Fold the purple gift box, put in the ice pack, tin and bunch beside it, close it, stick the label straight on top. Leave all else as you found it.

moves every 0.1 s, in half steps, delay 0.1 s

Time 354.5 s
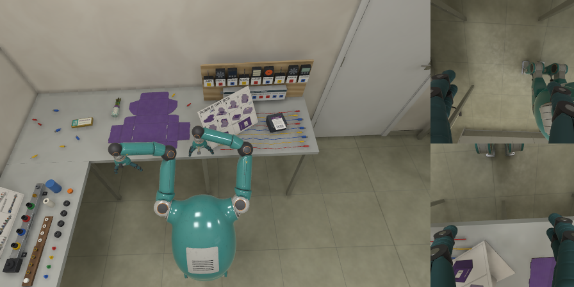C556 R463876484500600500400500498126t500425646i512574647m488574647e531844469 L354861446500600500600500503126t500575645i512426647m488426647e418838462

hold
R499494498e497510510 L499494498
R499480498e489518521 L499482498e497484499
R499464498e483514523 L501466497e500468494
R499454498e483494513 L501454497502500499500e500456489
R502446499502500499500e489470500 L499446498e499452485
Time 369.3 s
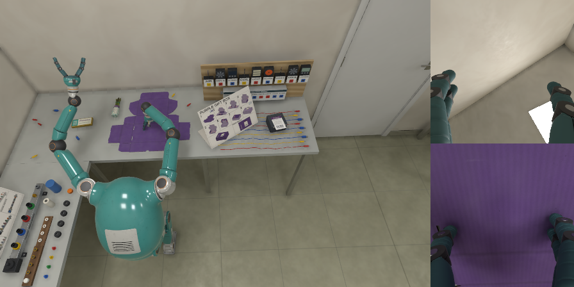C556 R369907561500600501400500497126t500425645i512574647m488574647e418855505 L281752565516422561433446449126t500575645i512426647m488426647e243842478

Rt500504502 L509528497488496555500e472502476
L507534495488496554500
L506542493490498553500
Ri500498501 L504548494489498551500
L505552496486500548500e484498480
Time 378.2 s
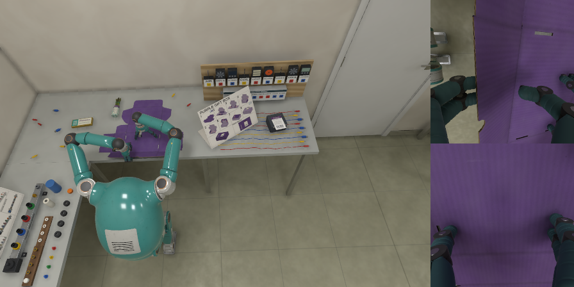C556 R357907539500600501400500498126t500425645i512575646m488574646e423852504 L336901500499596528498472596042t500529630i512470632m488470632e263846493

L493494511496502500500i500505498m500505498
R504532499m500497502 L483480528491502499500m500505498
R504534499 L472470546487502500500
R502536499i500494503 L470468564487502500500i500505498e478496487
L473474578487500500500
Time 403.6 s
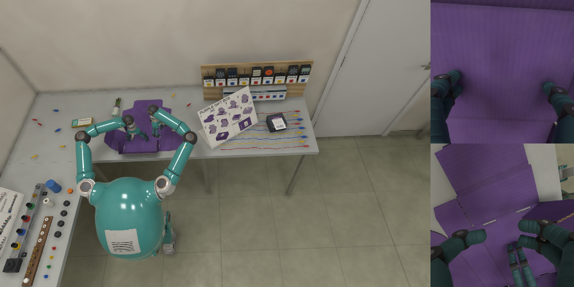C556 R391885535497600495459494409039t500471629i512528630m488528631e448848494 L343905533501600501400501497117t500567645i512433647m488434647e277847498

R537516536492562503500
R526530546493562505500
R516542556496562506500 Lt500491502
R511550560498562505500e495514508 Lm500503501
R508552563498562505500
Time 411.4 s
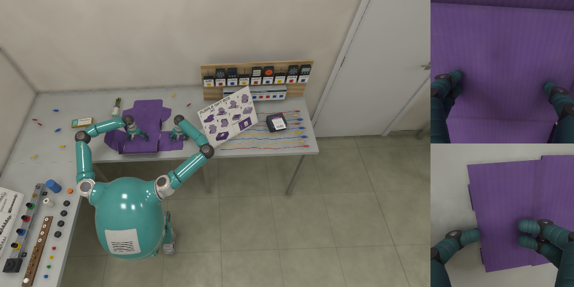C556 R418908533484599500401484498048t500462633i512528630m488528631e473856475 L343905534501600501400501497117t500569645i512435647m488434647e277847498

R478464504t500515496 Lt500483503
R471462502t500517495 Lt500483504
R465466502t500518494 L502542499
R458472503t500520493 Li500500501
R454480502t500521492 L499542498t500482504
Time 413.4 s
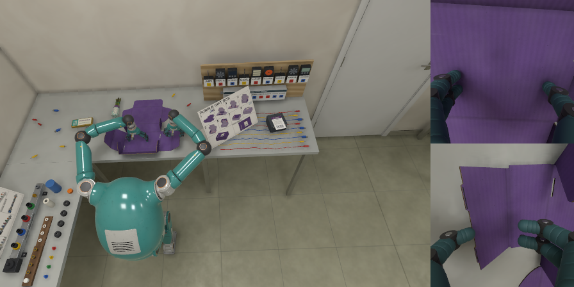C556 R411895533484599500401484498058t500453636i512528630m488528631e469853479 L343905533501600501400501497117t500568645i512434647m488434647e277847498

Rt500519497
Rt500523495
R497506503t500524494 Lt500485503
R517500505t500525493
R536512504t500522492e521502475
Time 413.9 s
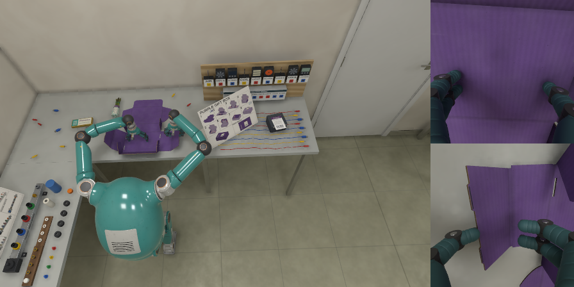C556 R413895533484599500401484498040t500471632i512528630m488528631e470853478 L343905533501600501400501497117t500568645i512434647m488434647e277847498

R551538505t500513493e526506471 Lt500485504e501508502
R546556504t500503497 Li500502501
R523566504t500492502
R493558505t500489503 Lm500501500
R461534504t500491503
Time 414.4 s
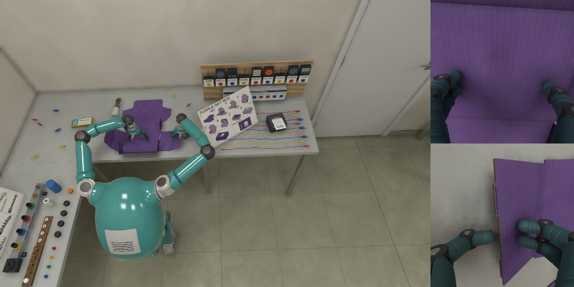C556 R420908533482598500402482498035t500476628i512528630m488528631e474856473 L343905533500600501400500497117t500567646i512434646m488434646e277846498

R444506504 Lt500486503
R443478502
R449454502
R456438501e472470521
R455430504e468468523 Lm500501501
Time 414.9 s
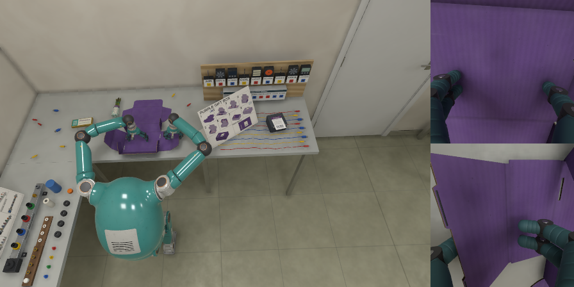C556 R406900532483598500402483498040t500471630i512528630m488528631e468854480 L343905533500600501400500497117t500568646i512434646m488434646e277846498

R448432504
R439440503 L502542499
R429450503t500501499
R420462502
R417478501e440478535
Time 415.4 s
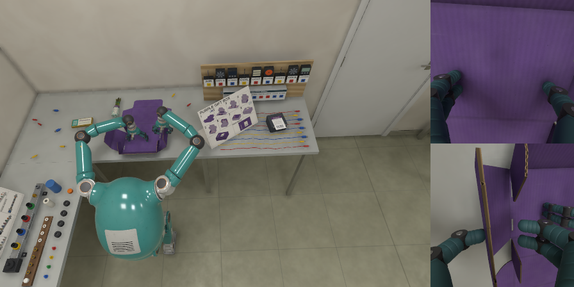C556 R389884532483598500402483498040t500470629i512528630m488528631e455848489 L343905533501600501400501497117t500568646i512434646m488434647e277846498

R420490502
R430500502
R450504503t500502500
R478504504
hold
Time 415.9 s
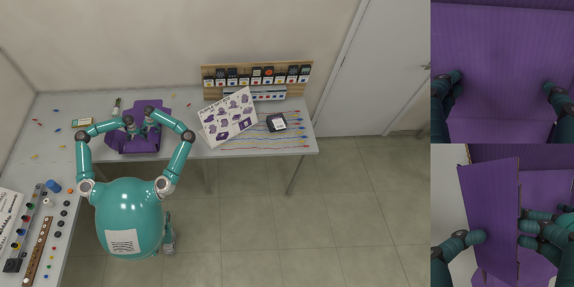C556 R373882531483599500402483498039t500471629i512528630m488528631e444845495 L343905533500600501400501497117t500568646i512434646m488434647e277846498

Lm500501500
Lt500486503
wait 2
R502506506
Rt500500501
Rt500499501
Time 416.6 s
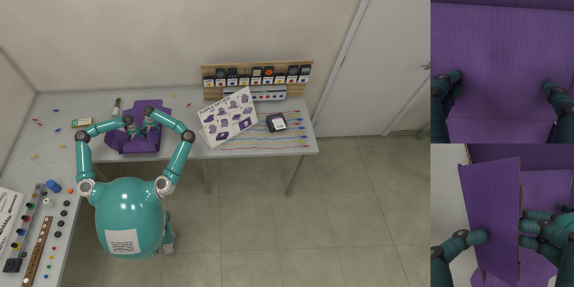C556 R373882532483598500402483498038t500472629i512528630m488528631e445845495 L343905533500600501400501497117t500568646i512434646m488434646e277846498

R500506506 Lt500487502
hold
R500506504500498500500i500497500m500496500
R501510502499480498500i500495500m500495500
R500514500501460497500m500495500
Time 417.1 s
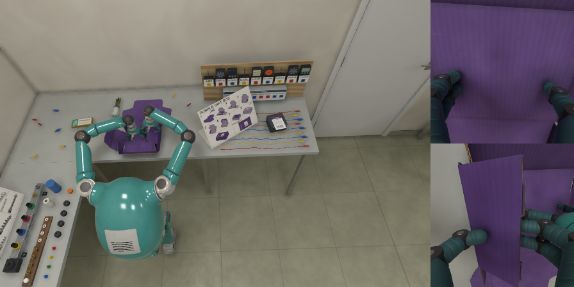C556 R373883532483599500402483495037t500472629i512526630m488526631e444846495 L343905533501600501400501497117t500568645i512434646m488434646e277846498

R500518500505446496500i500495500m500495500 Lt500486503
R499522498507438495500t500501500i500499500m500499500e494510507
R499524498504434494500t500507498i500496498m500495498e490510508 Lm500501501
R500526500504434494500t500513497i500490496m500491496e490510508 Lt500486504
R501532497504432494500t500515496i500486494m500488494e493516509
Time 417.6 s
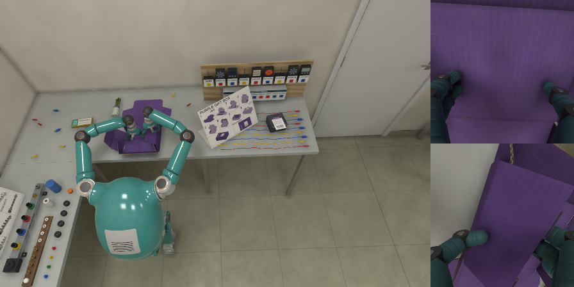C556 R373886530489599497417489445029t500476626i512523630m488520630e442848497 L343905533501600501400501497117t500568645i512434646m488434647e277846498

R502534495504432494500t500510498i500488496m500492496e496518508
R502546495504428494500t500508498i500490498m500499499e500522506
R502538495508428497500t500506500i500489498m500500501e502520506
R506536493506424493500m500500501e505516502
R508532493505422492500t500508500i500479493m500498500
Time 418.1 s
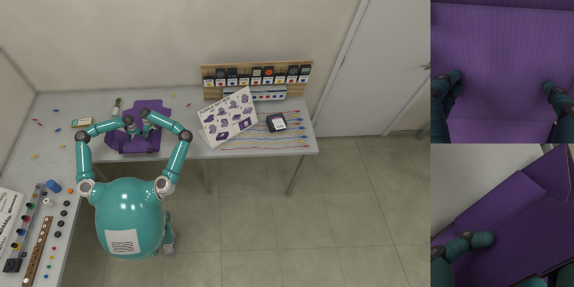C556 R373888529495600498456496410025t500479624i512531632m488512626e440850498 L343905533500600501400500496117t500567646i512433646m488433647e278846498

R515506494504450492500t500510499i500478492 L496542508497504499500i500504502
R523472498500488494500i500477491 Lt500488503m500504501
R525450510500518496500t500513497e504454482 Li500507502
R519442523500538500500t500514494m500498499e496448482 L495542508m500505501
R511450543501550502500t500514493i500484492m500497500e485466493 Lt500493501i500504501
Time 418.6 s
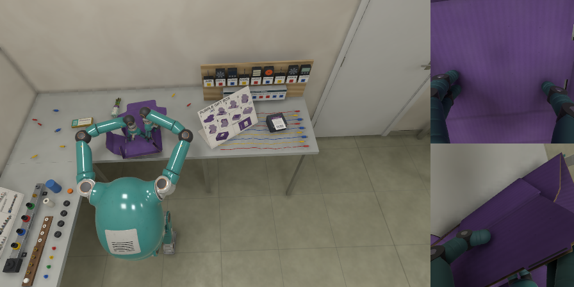C556 R379882531501600499455500411019t500480629i512522632m488510626e440843496 L344905533500600501400500497118t500567646i512431646m488432646e278846498

R510470560500558500500t500507497i500489496m500500502e474484503 Li500506502m500506502
R508486574500560500500t500501501i500493498m500503503e464492511 Lt500489502i500509503m500509503
R509498582500562500500i500494499m500502503e458496513 Lt500490502i500508502m500508502
R509502582500564500500t500499502i500497500 Lt500491502i500507502
R510504579501566497500t500495503i500504501m500507502
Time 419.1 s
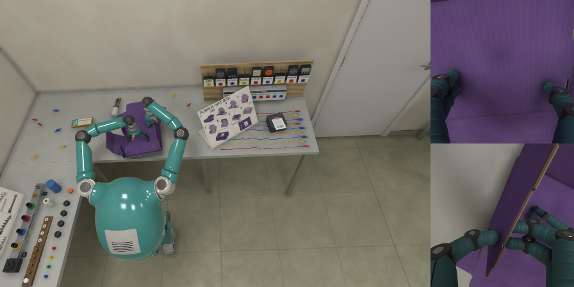C556 R381877547500600499414499450009t500486627i512513630m488510629e430841498 L344906533500600501400500497119t500568645i512431646m488433646e278846498

R509514578501564497500t500493503i500507501m500509502 Lt500492502m500507502
R505522566500550500500t500494502 Lt500493502i500506502m500506502
R503516537500526500500 Lt500494502i500505502
Rt500499500i500502500 Lm500505501
Rm500501500 Lt500495502i500504501
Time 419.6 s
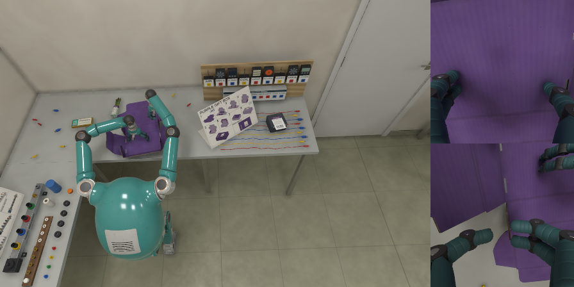C556 R383879561500600499401500490023t500479630i512519631m488519631e420843501 L344906533501600501400501497119t500568645i512431646m488433646e278846498

R500504504500500500500 L500502504500500500500
hold
hold
Li500502501m500502501
R500500500
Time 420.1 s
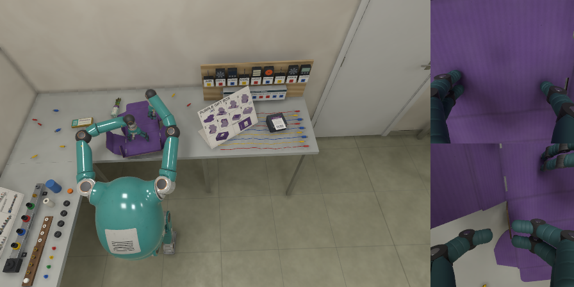C556 R383879562500600499401500490024t500479630i512520631m488520631e420843501 L344905533500600501400500496112t500565646i512434647m488436647e278846498

hold
R500518511500506500500 L497516499497502499500t500499500i500501500m500500501
R502544523500514500500 L494532496t500501500m500499500
R501564525500512500500 L492540496
R499568522500506500500 L492540496496502501500
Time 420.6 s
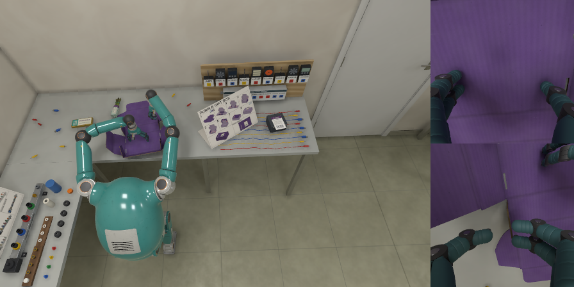C556 R384885564500600499400500496024t500479630i512520631m488520631e419847503 L344905533501600502400501497112t500565646i512434647m488436647e278846498

R497566516 Lt500501500
R499562513 Lm500499500
R500560513m500506506
R499534509m500507505 Li500501500
Rm500502501
